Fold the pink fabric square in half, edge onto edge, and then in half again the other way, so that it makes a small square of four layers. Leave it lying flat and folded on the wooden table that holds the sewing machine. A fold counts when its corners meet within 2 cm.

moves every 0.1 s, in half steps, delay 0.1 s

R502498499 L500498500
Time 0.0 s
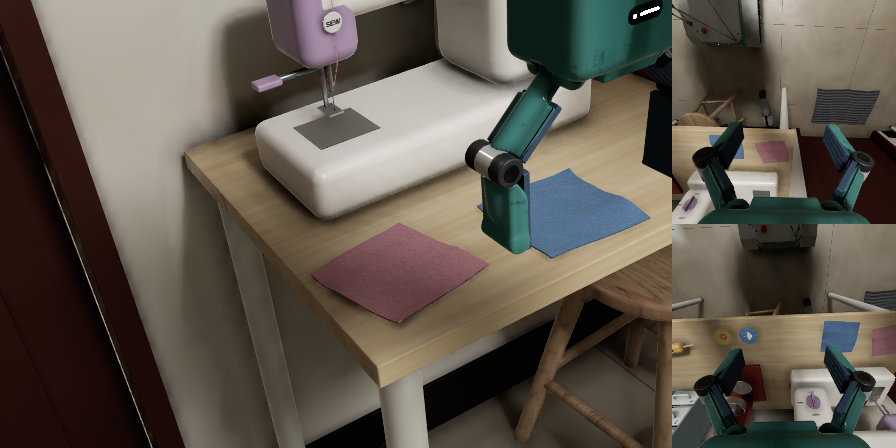C533 R597559416500600500413500452096e659504380 L526562334500600500412500452096e578485287

L497502507
L494506519501498502500
L488514535504496502500
L483522549505494504500
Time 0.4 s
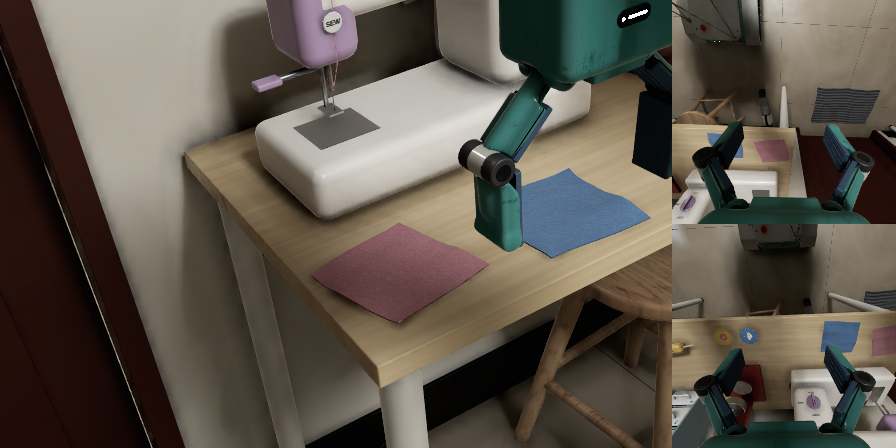C533 R597559416500600500413500452096e659503380 L525563337499600501413500451096e577485289

L477534564505494504500
L472542577506492505500
L469548584509492506500
L470550585509492506500
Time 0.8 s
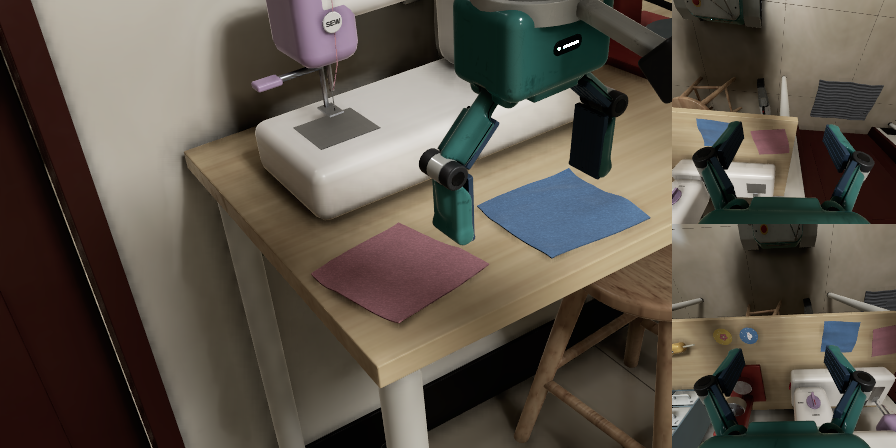C533 R597559416500600500413500452096e659503380 L520571351496600505416499446096e570490297

L470552585509492506500
L470556585509490506500
L470560585509490506500
L470562585507492507500
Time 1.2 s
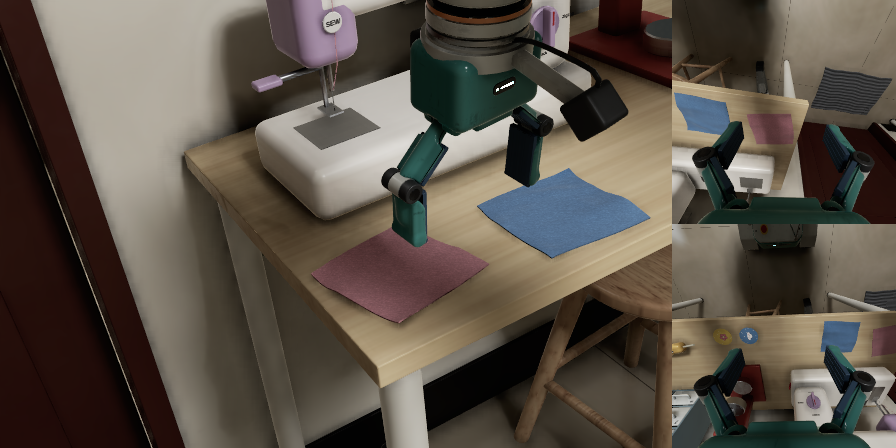C533 R597559416500600500413500452096e659503380 L513584370493599510419500441096e562500311

L471564583507492507500
L471564580509492506500
L474556570509492506500
L478548558506494505500
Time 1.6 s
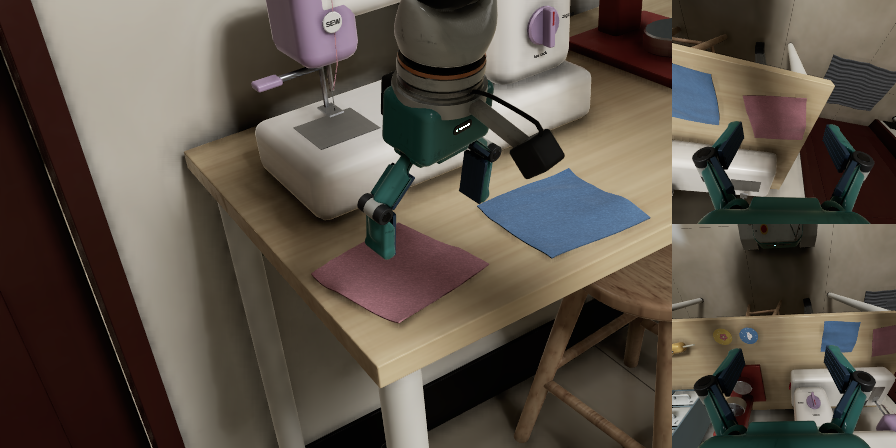C533 R597559416500600500413500452096e659503380 L507598388488598514423500436096e557514325

L484536543505496504500
L489524530
L493512517502498503500
hold
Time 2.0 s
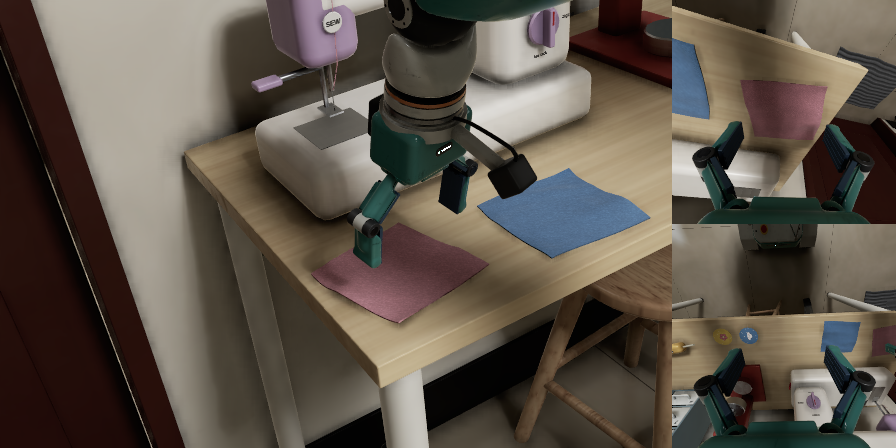C533 R597559416500600500413500452096e659503380 L504606396486598516425500434096e555526333

hold
L500496497
hold
hold
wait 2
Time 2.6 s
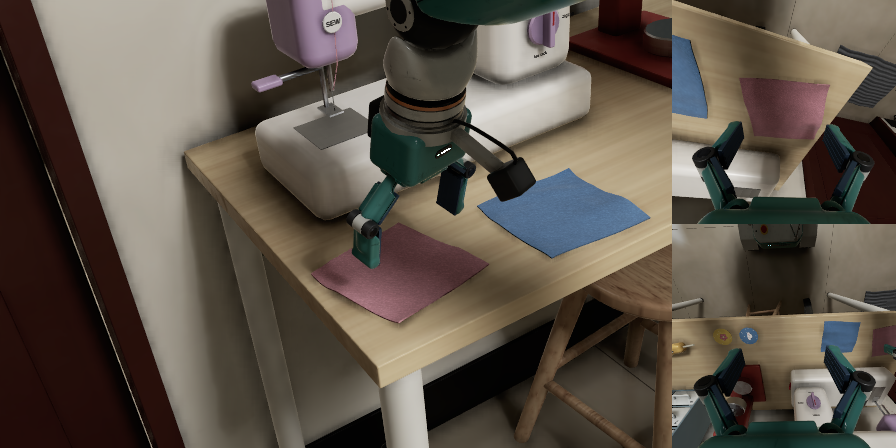C533 R597559416500600500413500452096e659503380 L503606397485597517425500434096e555526334

L500494497
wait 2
L502496499
hold
L502496499500500500460
L497502502
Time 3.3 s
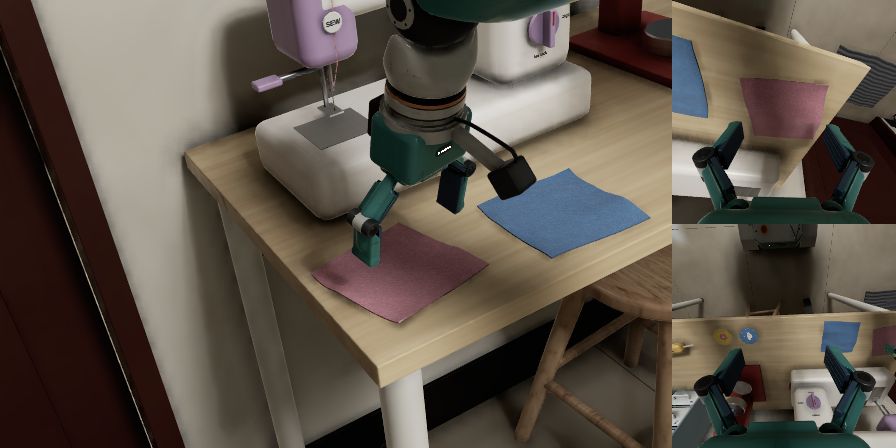C533 R597559416500600500413500452096e659503380 L503606396485597516425500434096e555526334

L488510511
L483520514499502498500
L482526516
L485526513
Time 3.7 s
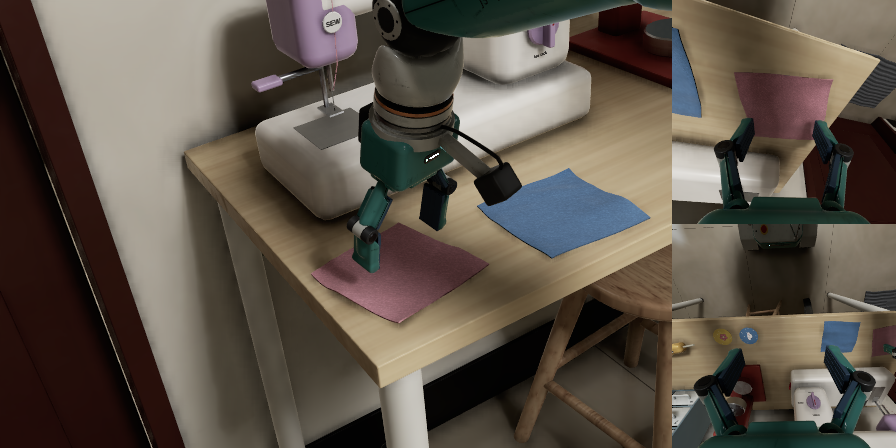C533 R597559416500600500413500452096e659503380 L501609399486598516425500434067e554531336

L490526510500502500500
L495522506
L498518501500500500500
L500510500
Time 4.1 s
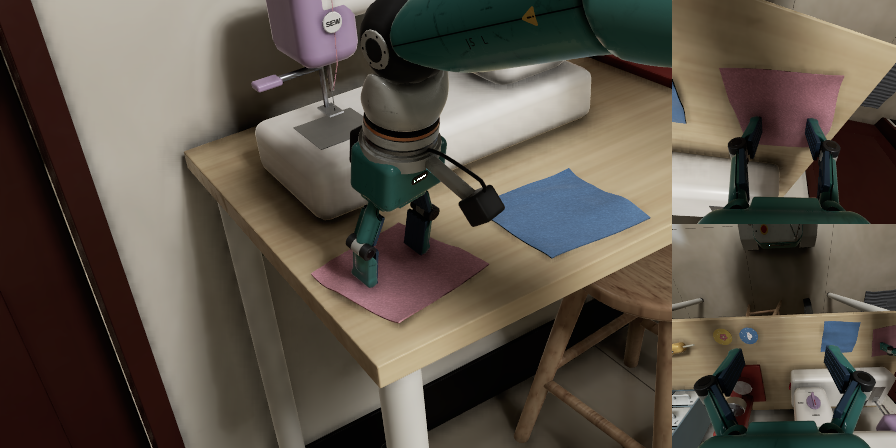C533 R597559416500600500413500452096e659503380 L499615401487598516424500435056e554541340

hold
hold
L500504497500500500492
L500502497
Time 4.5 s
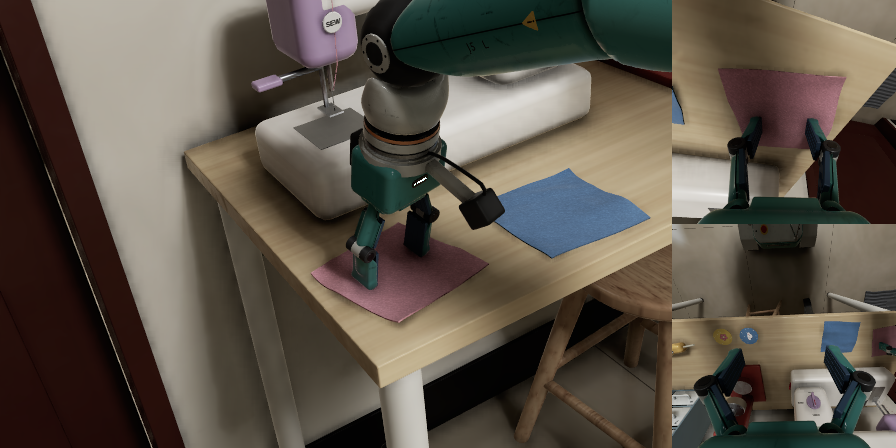C533 R597559416500600500413500452096e659503380 L499615401486598516424500435056e554542340

L502500496500500500490
L504500495499500498490
L504502495499500498490
L504502495500500500490
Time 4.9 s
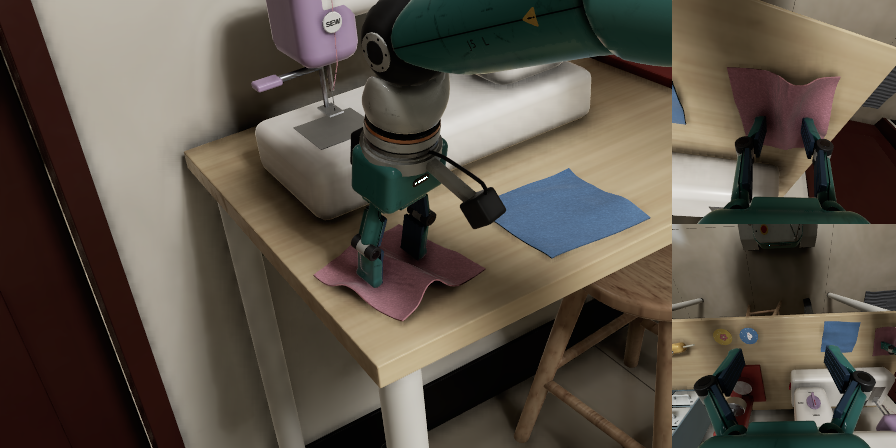C533 R597559416500600500413500452096e659503380 L499615401486598516424500435045e554541339

L505502494500500500490
L505502494500500500490
L504502495500500500490
L504502495499500498490
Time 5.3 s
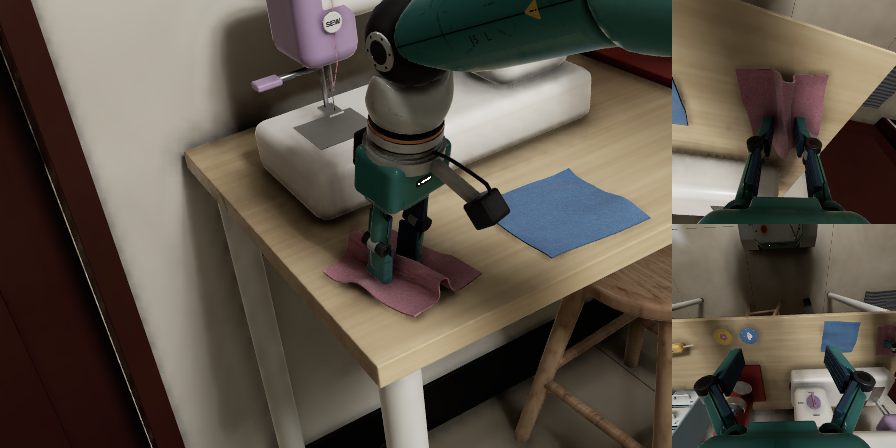C533 R597559416500600500413500452096e659503380 L500614400486598516424500435024e554538338

L504502495499500498490
L502502496500500500492
L503502498498500501494
L502500499
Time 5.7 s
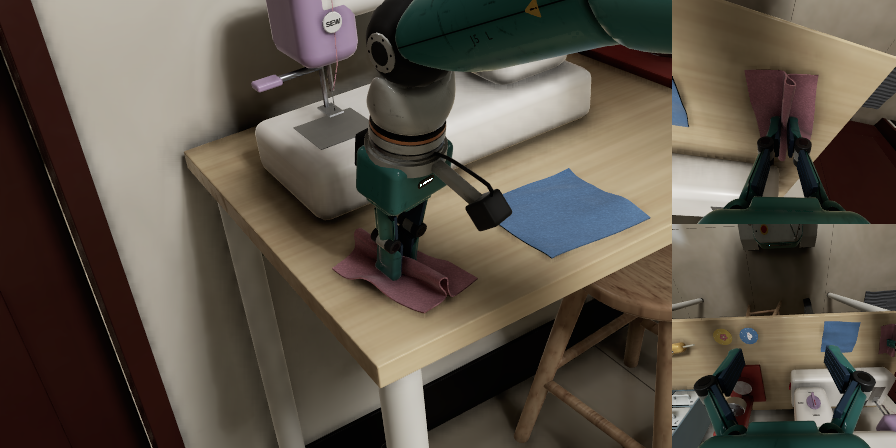C533 R597559416500600500413500452096e659503380 L500614399486598516424500435006e554538338

L502496499
L500488497497502502500
R499496498 L500474497495508506500
L499462498491514514500
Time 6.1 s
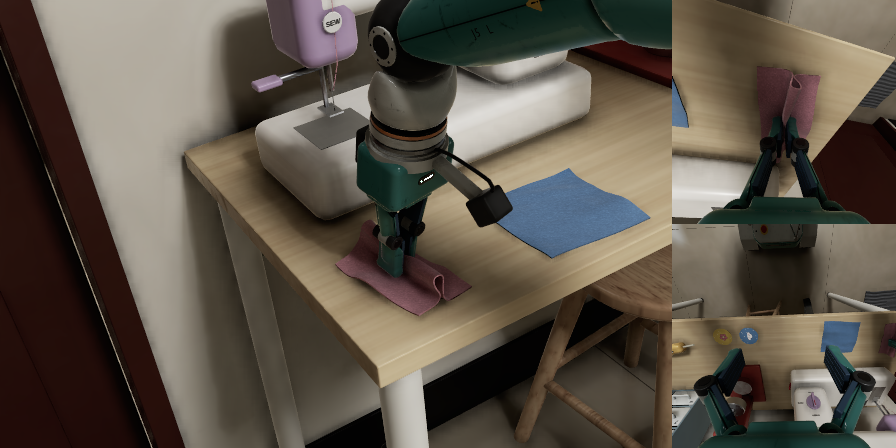C533 R597559416500600500413500452096e659503380 L500613399485598514423498436003e554537338

L494456499485520521500
L492456499485522523500
L493462500486522525500
L492474499486522525500
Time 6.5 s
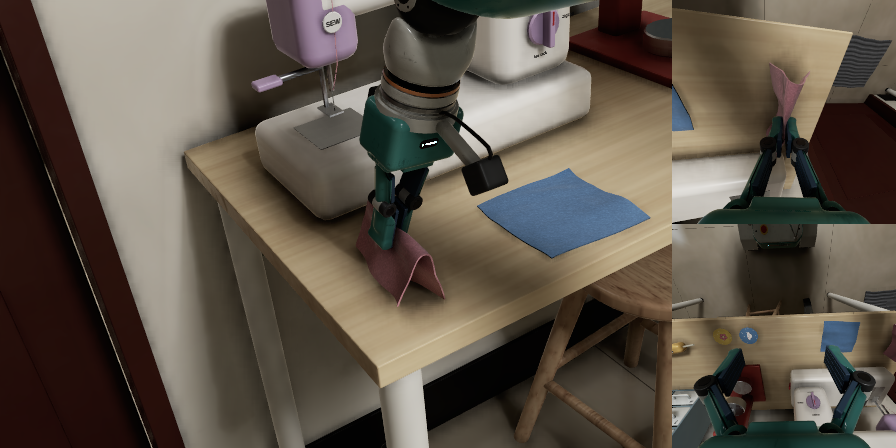C533 R597559416500600500413500452096e659504380 L499606399475596508417483447003e557532339

L490486500486522525500
L487490499487522527500
L491492501490522527500
L494492502491522526500
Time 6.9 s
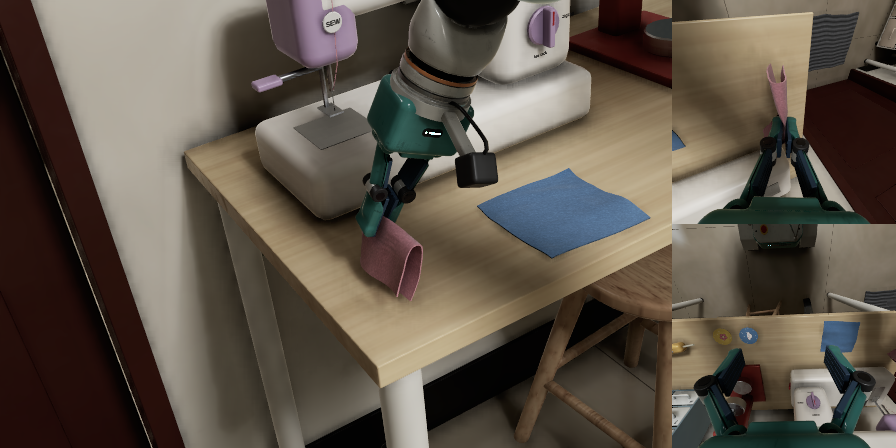C533 R597559416500600500413500452096e659504380 L496602399456589504415459466003e559527340

L494492502493522527500
L497494502493522527500
L500496503494522529500
L498494501495522528500
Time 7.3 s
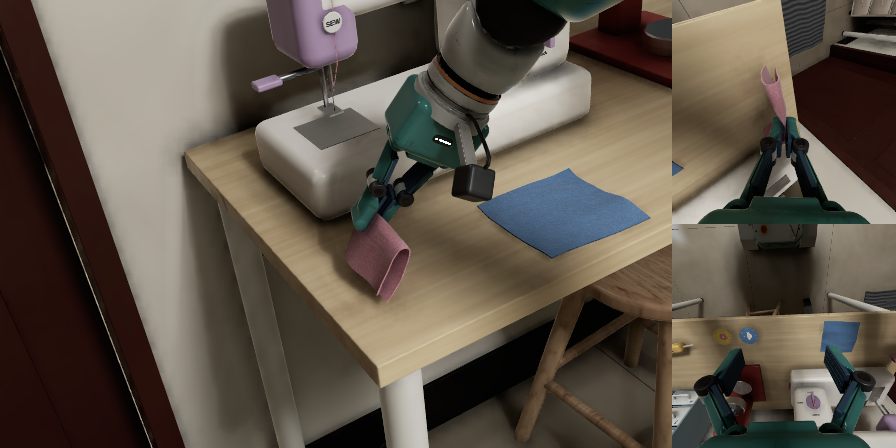C533 R597559416500600500413500452096e659504380 L495602400439579508421441483003e561523339

L498494501495522528500
L497496500497522530500
L500496500498522528500
L503502498501522529500
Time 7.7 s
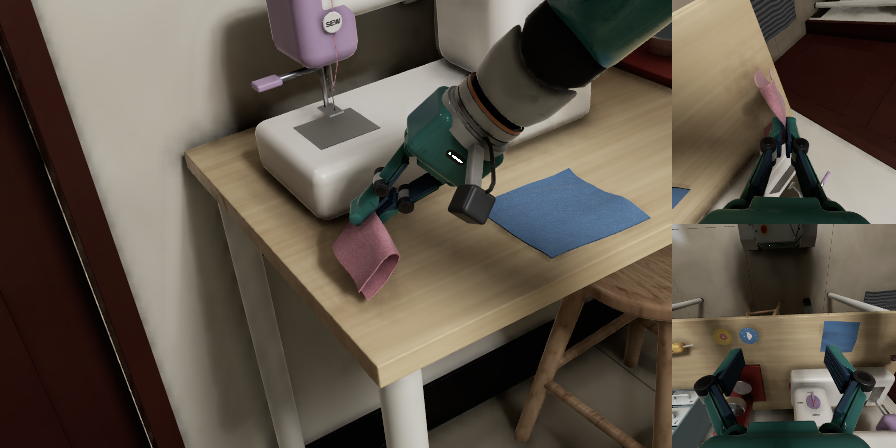C533 R597559416500600500413500452096e659504380 L495601400426565517433425497003e561521337

L504506499501522526500
L504506499500514517500
hold
hold
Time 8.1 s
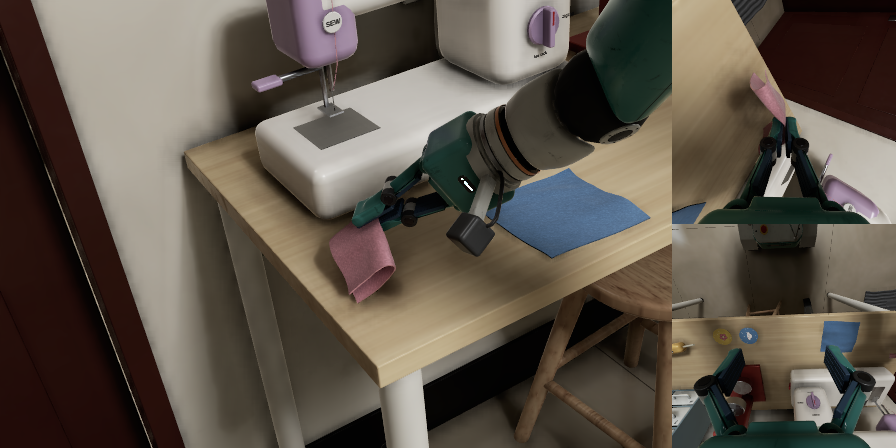C533 R597559416500600500413500452096e659504380 L496603400420554526445416504003e560521336

L500496500
L500498500
L509508499501500504500
L520518498502500506500
L528526497502500506500
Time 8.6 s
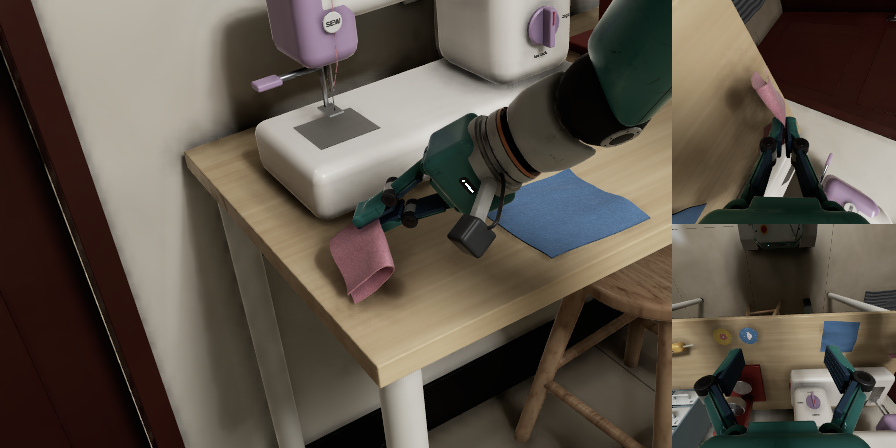C533 R597559416500600500413500452096e659504380 L496603400419553526446416504003e560522337

L529530496
L532528497
L530520498500500500509
L520510498
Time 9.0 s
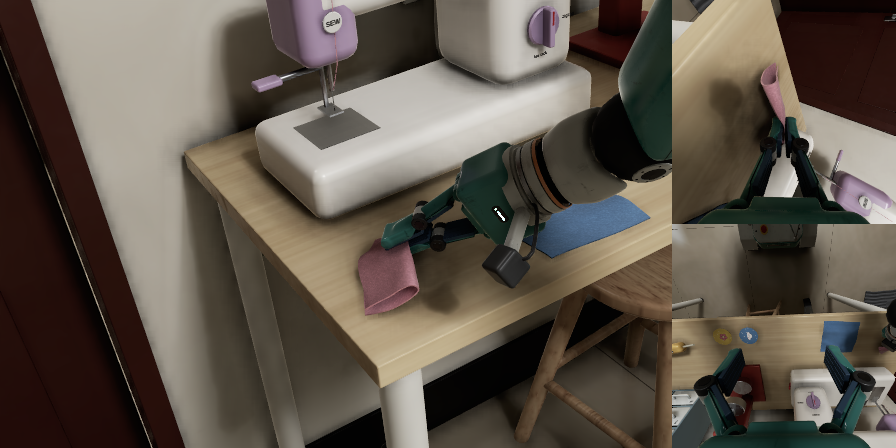C533 R597559416500600500413500452096e659504380 L501609400418550527449414503003e561525340

hold
hold
L499496498499500498514
L499494498498500487500
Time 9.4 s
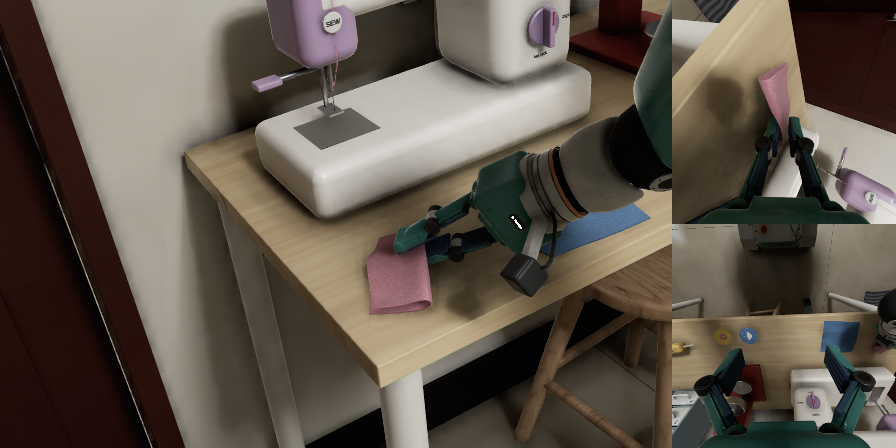C533 R597559416500600500413500452096e659504380 L505612399418550527449414503012e561525341

L496490498496500471523
L496488498496500461500
L499488498497500458521
L502490499498500460500
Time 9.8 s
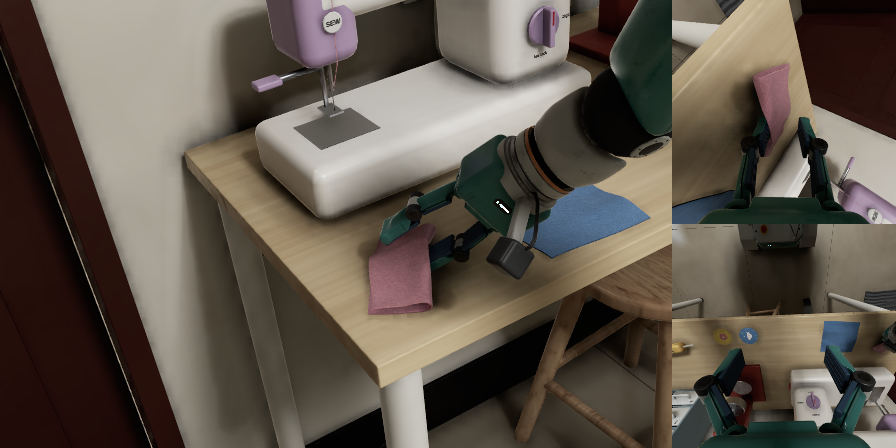C533 R597559416500600500413500452096e659504380 L504611399428565525434425505040e561521337

L503492500498500460514
L504494499496500461500
L509494499498500462512
L518494497498500462500
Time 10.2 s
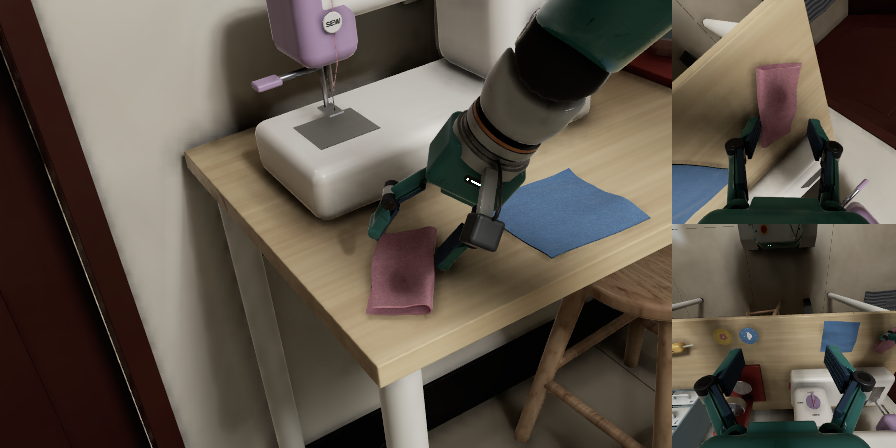C533 R597559416500600500413500452096e659504380 L504609399450583524415448506060e559519333

L526490499498500462500
L522484499502488472500
L509478499507470485500
L498482497510446490500
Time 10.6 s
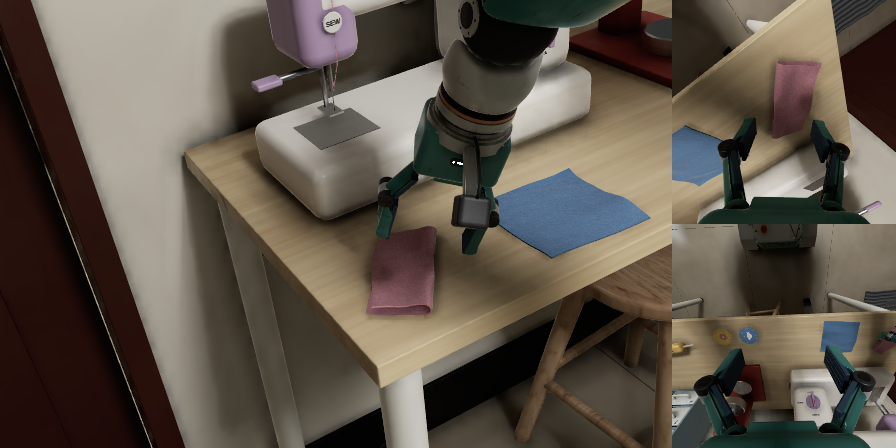C533 R597559416500600500413500452096e659504380 L508608399471593522405470503070e558519332

L492492496513426491481
L489498495515416489500
L489498495516414491462
L488492494516414491500
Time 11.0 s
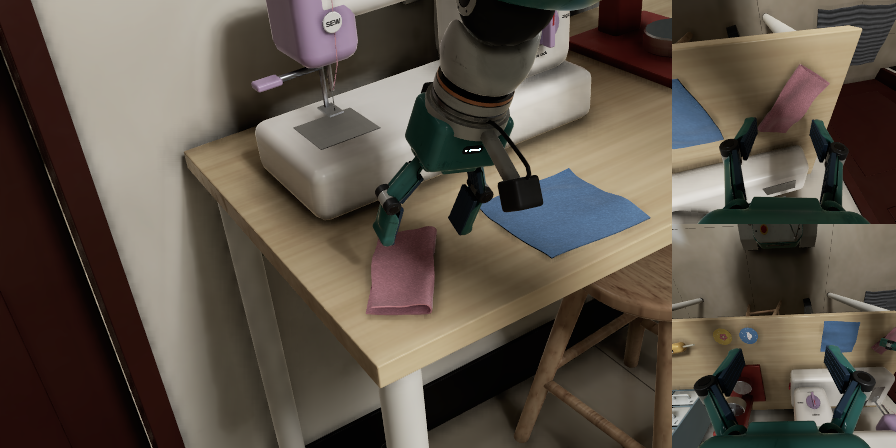C533 R597559416500600500413500452096e659504380 L507606399469594516414479454064e559520334

L489488495517414490500
L490488497516416488500
L492488496515420489500
L494490495513436493500
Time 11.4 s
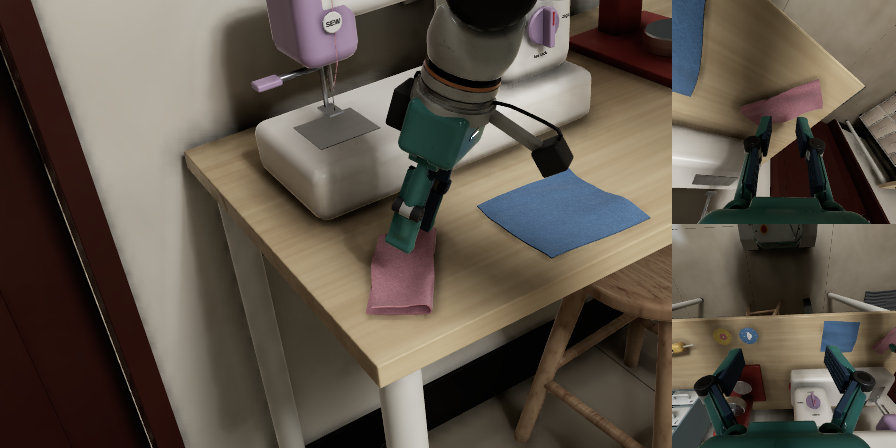C533 R597559416500600500413500452096e659504380 L504604398469595507458493410032e559524337

L495492496509456496500
L498494497503476498500
hold
L500496500500498500500
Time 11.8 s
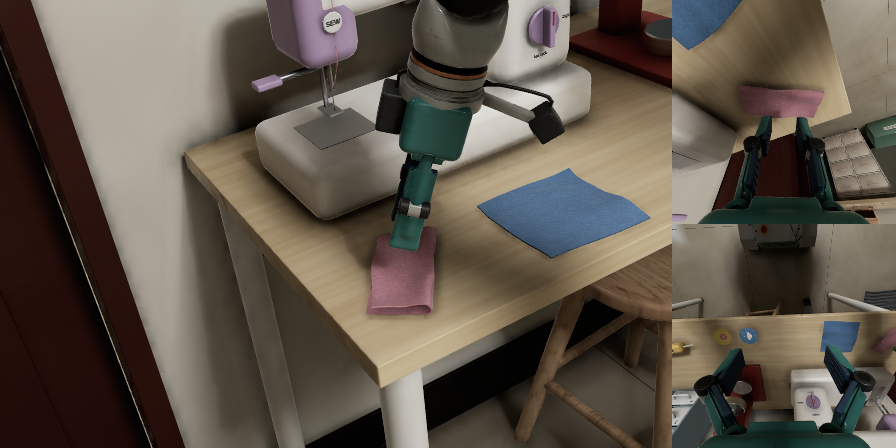C533 R597559416500600500413500452096e659504380 L503603397471596503491500400032e559527339

hold
hold
L501506502500504497500
L500516503500504493500
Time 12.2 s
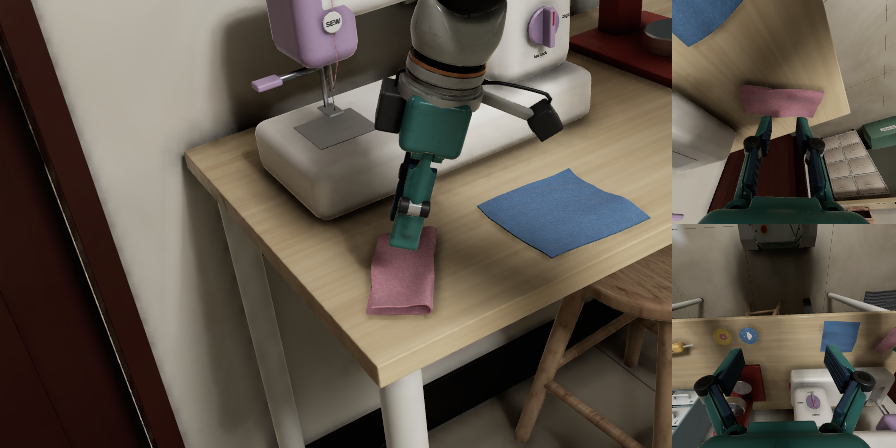C533 R597559416500600500413500452096e659504380 L503603397471596502493500400032e559527339

L500526503500504490500
L500530503500504490500
L498532501500504493500
L498530501499502496500
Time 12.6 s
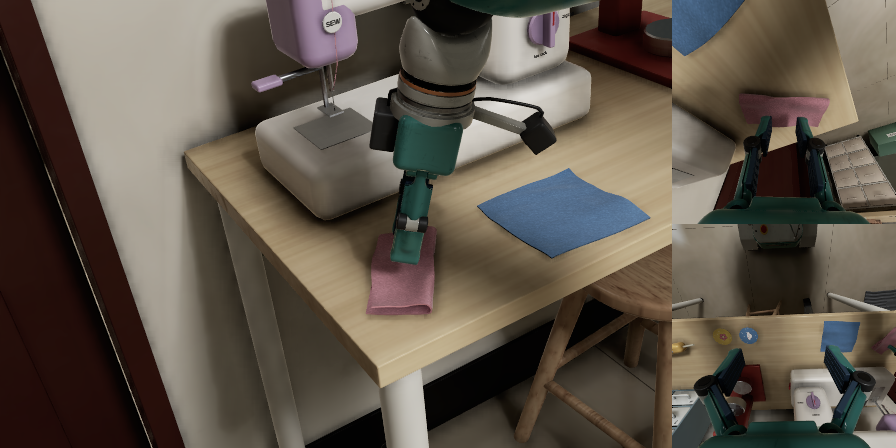C533 R597559416500600500413500452096e659504380 L503608398477597502490500401032e558533341

L500524500
L502518499
hold
hold
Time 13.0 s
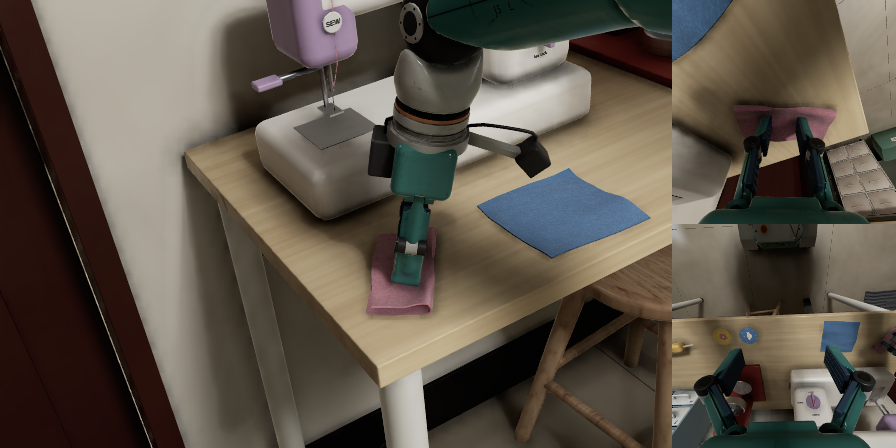C533 R597559416500600500413500452096e659504380 L503614399479598502489500401032e557538342

hold
L502502499500500500490
L500502497500500500490
L500502497499500498490
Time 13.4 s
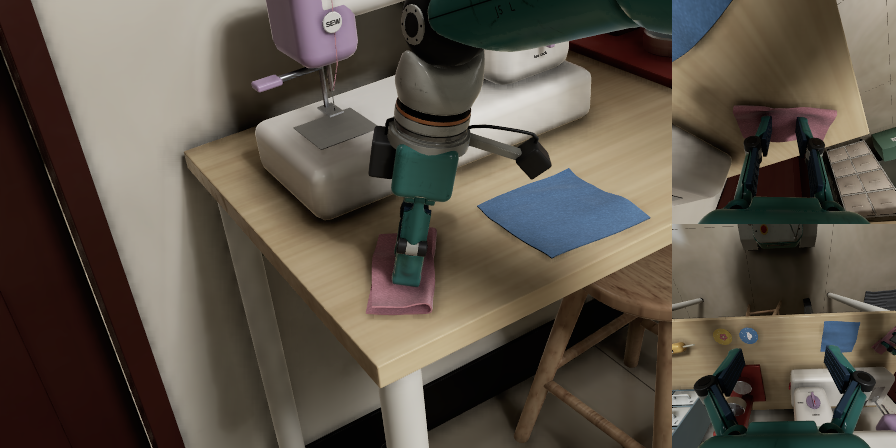C533 R597559416500600500413500452096e659504380 L503614399479598503489500401029e557538342

L502502499499500498490
hold
hold
L500500497500500500520
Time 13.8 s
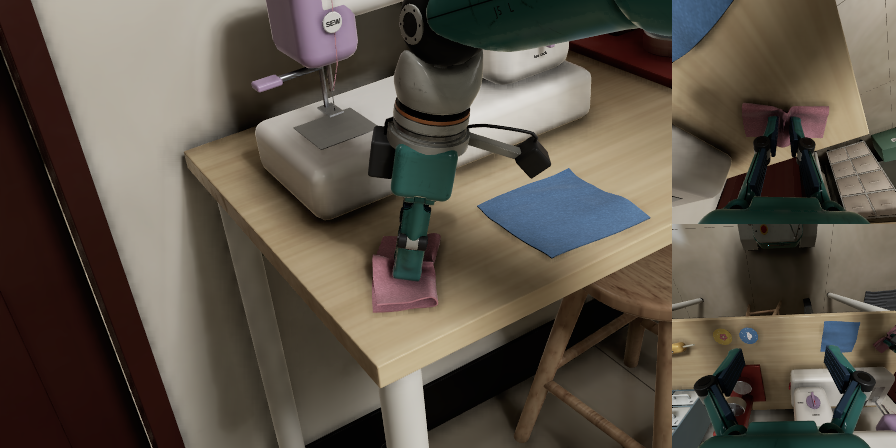C533 R597559416500600500413500452096e659504380 L503614399480598502489500401014e557538342

L500494497
L499488498500500500540
L498480501500500500540
L497478500500500500540
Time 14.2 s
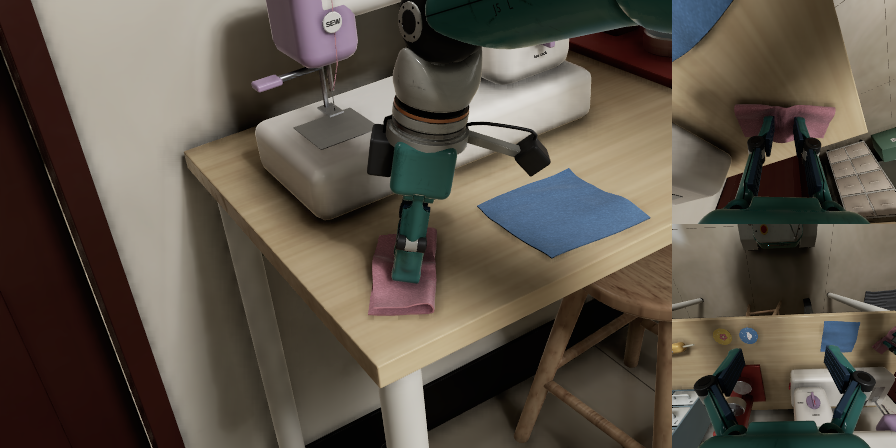C533 R597559416500600500413500452096e659504380 L502613398480598502489500401031e557537342

L497484500500500500540
L496492501500500500540
L496500501500500500531
L496504498
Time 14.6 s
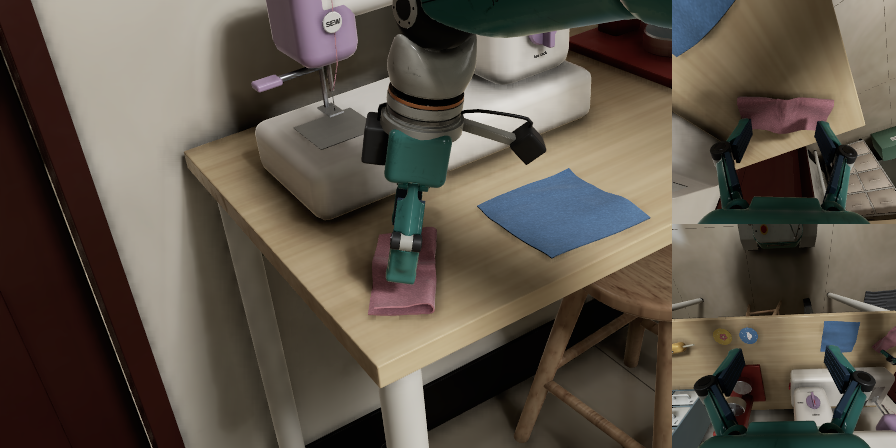C533 R597559416500600500413500452096e659504380 L501611399480598502489500401086e557538342

L496506498
L497504500
hold
hold
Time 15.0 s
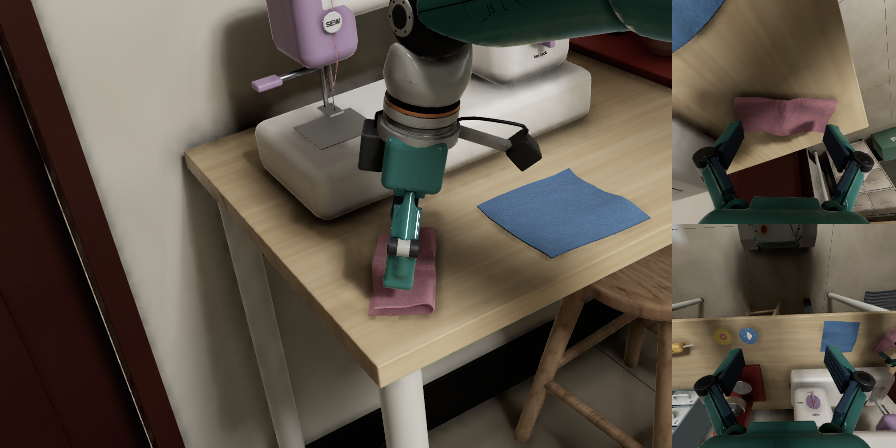C533 R597559416500600500413500452096e659504380 L501612399480598502489500401096e557540343

hold
L500504497
L500512497499498498500
L502518499
L502520499500498497500
